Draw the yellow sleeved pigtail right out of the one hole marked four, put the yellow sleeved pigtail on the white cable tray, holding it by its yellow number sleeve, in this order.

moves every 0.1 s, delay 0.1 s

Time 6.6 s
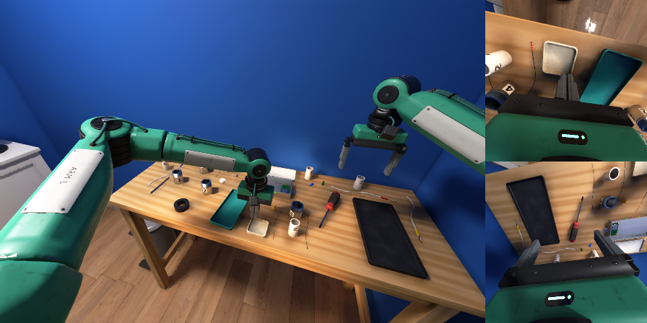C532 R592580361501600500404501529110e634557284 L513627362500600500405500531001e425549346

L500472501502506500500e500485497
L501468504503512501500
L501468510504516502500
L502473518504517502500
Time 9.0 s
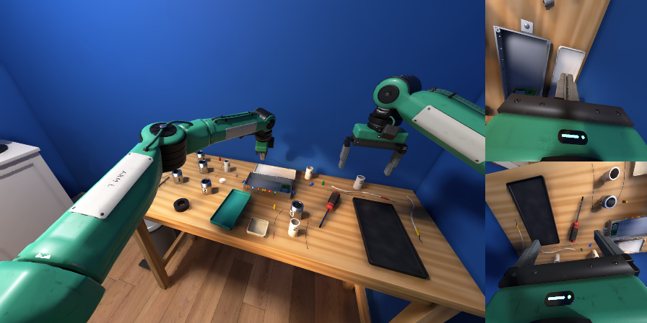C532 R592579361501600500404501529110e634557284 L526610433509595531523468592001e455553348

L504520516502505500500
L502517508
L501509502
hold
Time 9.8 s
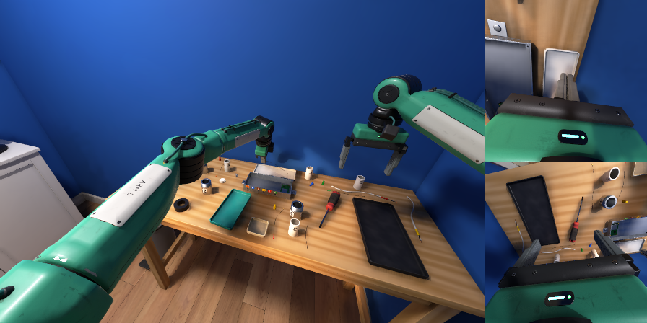C532 R592579361501600500404501529110e634557284 L528619439511594532529466590001e466561347

hold
L499499497
hold
hold
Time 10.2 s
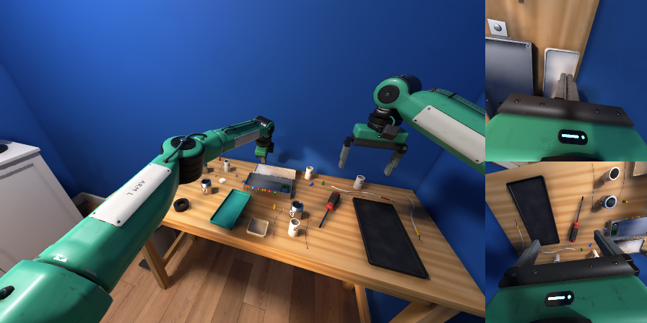C532 R592579361501600500404501529110e634557284 L528619439511594532529466590001e465561347

hold
hold
hold
hold
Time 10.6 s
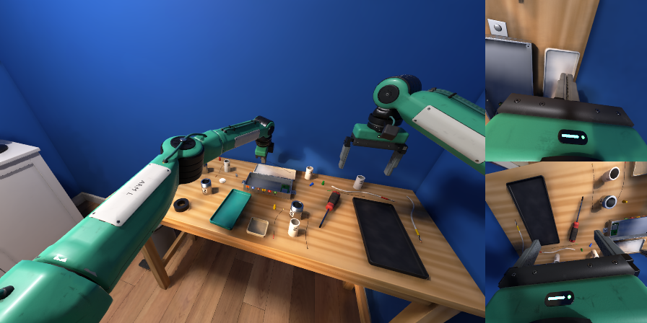C532 R592579361501600500404501529110e634557284 L528619439511594532529466590001e465561347

hold
L498505498
L498511499
L498517499
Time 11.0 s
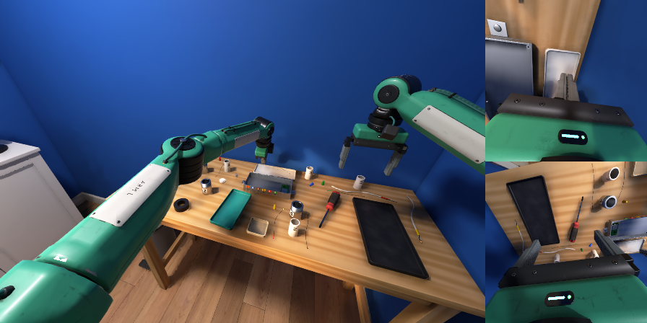C532 R592579361501600500404501529110e634557284 L528621439510594532529466590001e465562348

L498518499
L497517499
L497513499
L498509498
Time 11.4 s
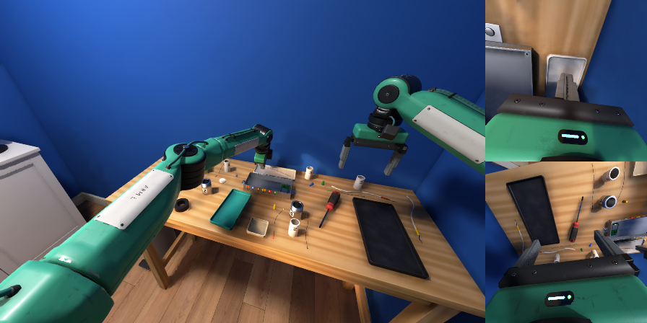C532 R592579361501600500404501529110e634557284 L527628440510594532529466590001e466566347

L498507498
L498504498
hold
hold
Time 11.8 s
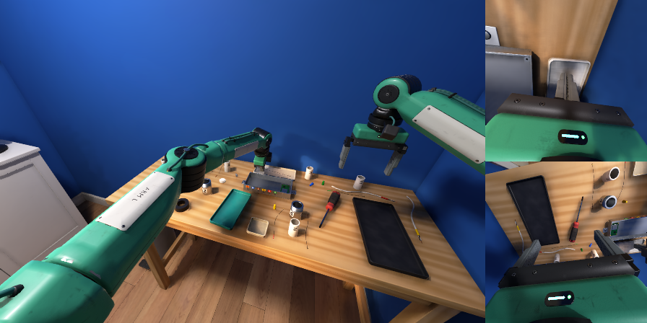C532 R592579361501600500404501529110e634557284 L527631440511594532529466590001e466568347

hold
hold
L499498498500500500512
hold
L499497498
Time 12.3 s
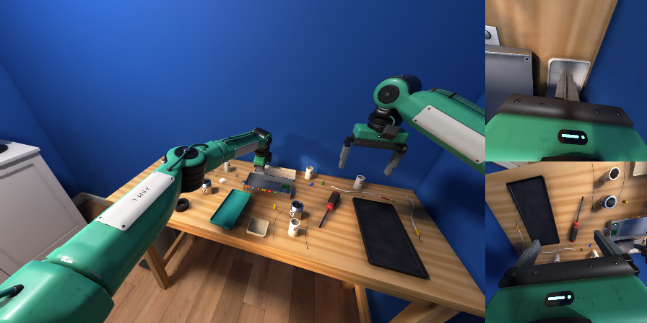C532 R592579361501600500404501529110e634557284 L527631440510594532529466590004e466568347

L499495498500500500505
L498490496
L497484493500500500510e493488501
L495475490
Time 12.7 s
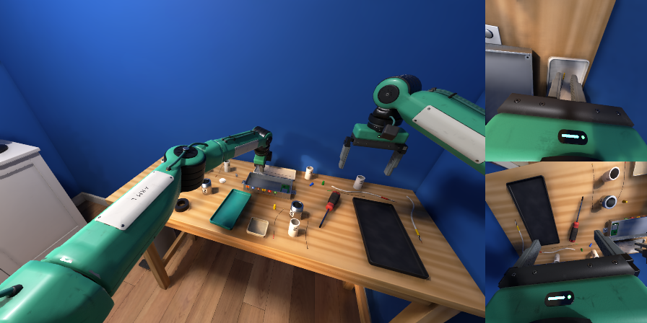C532 R592579361501600500404500529110e634557284 L527628439510594532529466590027e463565348

L495467487500500500518
L494462484
L493460482500500500517
L493460481
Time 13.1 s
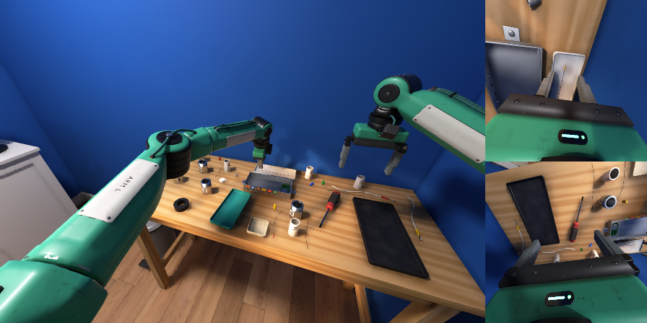C532 R592579361501600500404501529110e634557284 L525614433510594533529466590056e453554349

L494464482500500500506
L496473486e491484498
L497482492
L498491496
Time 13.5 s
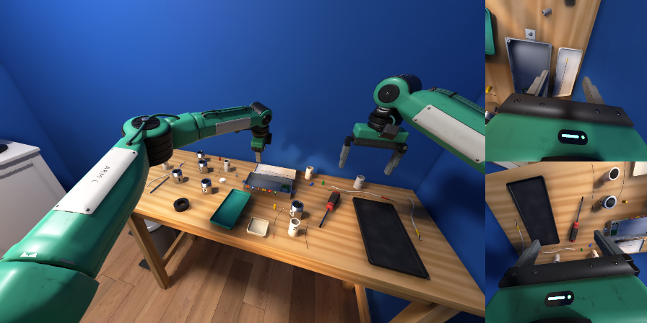C532 R592579361501600500404501529110e634557284 L523601427510594533529465589070e446547348

L499497497
hold
hold
hold
hold
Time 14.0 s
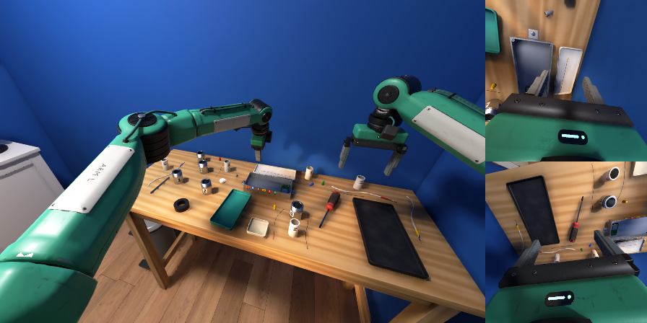C532 R592579361501600500404501529110e634557284 L522600427510594533529466590070e446547348

L499499500
hold
hold
L500499499
hold
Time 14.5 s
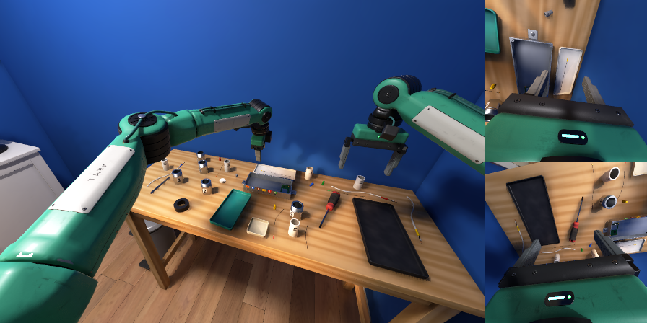C532 R592579361501600500404501529110e634557284 L522600427510594533529466590070e446547348

hold
hold
hold
hold
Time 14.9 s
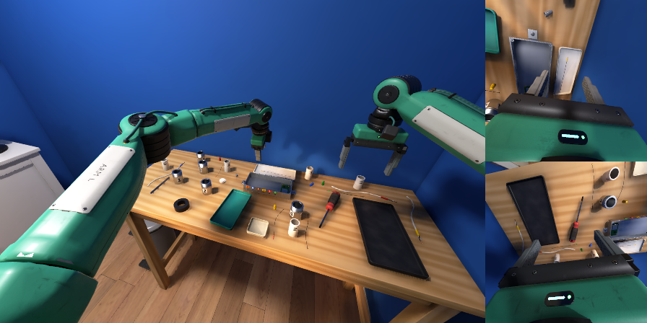C532 R592579361501600500404501529110e634557284 L522600427510594533529466590070e446547348

hold
hold
hold
hold
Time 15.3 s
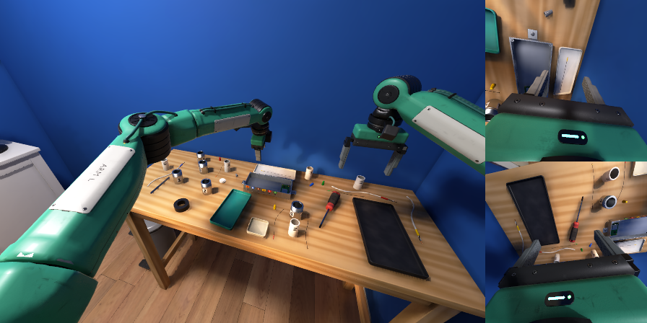C532 R592579361501600500404501529110e634557284 L522600427510594533529466590070e446547348

done
